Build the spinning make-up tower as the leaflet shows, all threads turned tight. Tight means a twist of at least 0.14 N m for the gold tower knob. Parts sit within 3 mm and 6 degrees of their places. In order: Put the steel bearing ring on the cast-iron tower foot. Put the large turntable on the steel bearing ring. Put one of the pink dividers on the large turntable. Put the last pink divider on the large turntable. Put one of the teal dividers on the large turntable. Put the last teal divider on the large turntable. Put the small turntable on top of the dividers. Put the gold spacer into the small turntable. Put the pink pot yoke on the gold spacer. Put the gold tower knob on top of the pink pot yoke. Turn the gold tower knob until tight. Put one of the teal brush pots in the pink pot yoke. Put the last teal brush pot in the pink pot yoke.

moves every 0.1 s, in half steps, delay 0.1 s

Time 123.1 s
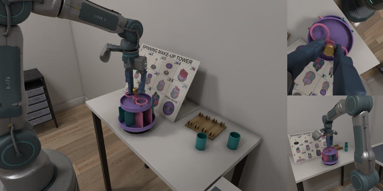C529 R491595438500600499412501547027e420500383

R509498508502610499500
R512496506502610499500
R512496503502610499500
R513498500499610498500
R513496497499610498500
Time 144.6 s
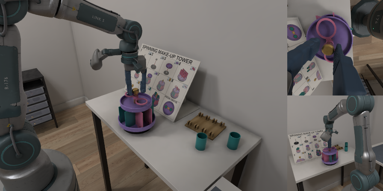C529 R491596436500600500404500471038e418500382

R509498488500394500500
R511498491502400499462
R508498497499438498500
R502498499499480498500
hold
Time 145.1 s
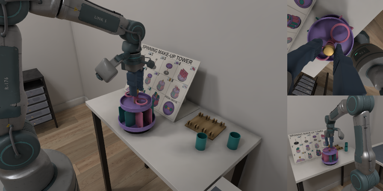C529 R493596433500600500453500412028e419500381

R497498500500508500500
R494498502500548500500
R490498507500590500500
R490498510500608500500
R493498510500608500500
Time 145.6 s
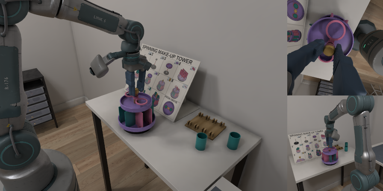C529 R492596435500600500419500442027e419500382

R494498512500608500500
R498498514500610500500
R500498513500610500500
R503498513500610500500
R506498511502610499500
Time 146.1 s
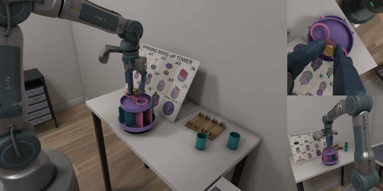C529 R491596438500600499409500541027e420500383

R509498511502610499500
R510498507502610499500
R512498506502610499500
R512498503500610500500
R513498500500610500500
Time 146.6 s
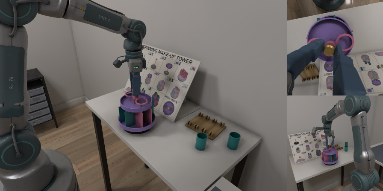C529 R494596440499600500491500600027e422501385

R513498497499608498500
R512498493499608498500
R511498491499610498500
R509498488497610500500
R506498488497610500500
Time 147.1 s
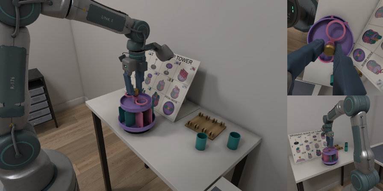C529 R497596439500600501581500558028e424502385

R503496488497604500500
R501498492498566501500
R499498496500524500500
hold
hold
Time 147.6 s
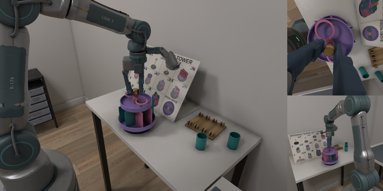C529 R498596437500600500600500502028e424501385

R500496493500548500500
R499496488498586501500
R497498490498564501500
R498498497500524500500
hold
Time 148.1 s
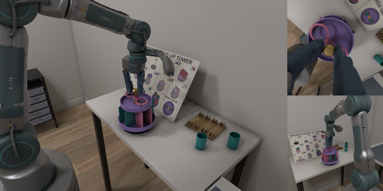C529 R498596435500600500592500462028e423501384

hold
R499498498500500500510
hold
hold
hold
hold
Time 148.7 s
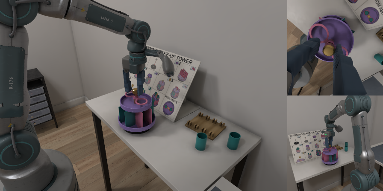C529 R498596435500600500592500461038e423501384

R499496498
R500496497
R502498499
hold
R499498498
hold
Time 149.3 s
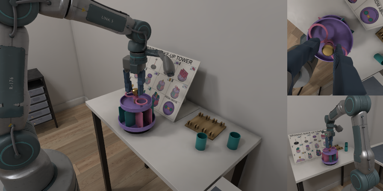C529 R498596435500600500592500461038e424501384

R499494498
R497470500
R502448496500498500500
R523452484496480501500
R548474473491460502513
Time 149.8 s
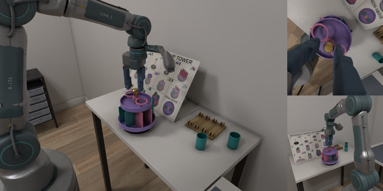C529 R499589435500600500593500464038e423501383

R568500463490446503500
R574516455488438501500
R577526453489436499500
R579532455486436495500
R580534456488434494500
